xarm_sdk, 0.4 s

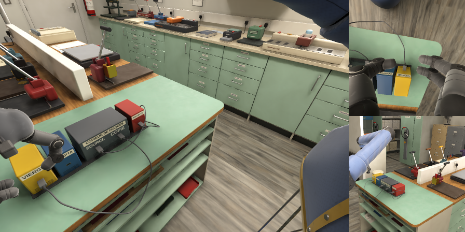R 720 224 170, 0 0 -100, 17 98 0, 50, tips 0 -37 160, 15 36 162, -15 35 161. Camera 341 270 512, 36 -71 -61, -89 -46 1
arm.set_servo_cartesian([720.5, 224.3, 170.4, 179.9, 0.1, 170.0])
arm.set_gripper_position(277)
arm.move_thumb(0.0, -36.7, 160.3)
arm.move_index(15.2, 35.6, 161.5)
arm.move_middle(-15.2, 35.2, 161.5)

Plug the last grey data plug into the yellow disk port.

finish()
